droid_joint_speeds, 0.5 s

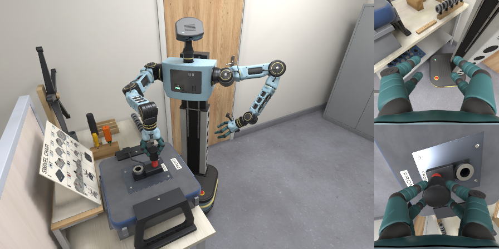R joints 81 5 -72 54 -108 98 -72, 573 -30 991, 0 0 -100, 48 -87 0, 30, tips 19 -23 130, 19 24 130, -19 24 130, -19 -24 130. L joints 35 110 -100 134 145 -37 -44, 147 230 872, -5 -80 -60, -100 7 0, 59, tips 19 38 131, 19 -37 131, -19 -37 131, -19 37 131. Torso joints 722. Base. Camera 1299 366 1635, -81 -25 -52, -28 96 -2

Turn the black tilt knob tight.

[-0.07, -0.04, 0.15, -0.01, -0.16, 0.07, 2.00, 0.86, 0.000, 0.000, 0.000, 0.000, 0.000, 0.000, 0.000, 0.000, 0.000, 0.000, 0.000, 0.000, 0.00, 0.00, 0.00, 0.00, 0.00, 0.00, 0.00, 0.46, 0.000, 0.000, 0.000, 0.000, 0.000, 0.000, 0.000, 0.000, 0.000, 0.000, 0.000, 0.000, 0.001, 0.000, 0.000, 0.000]
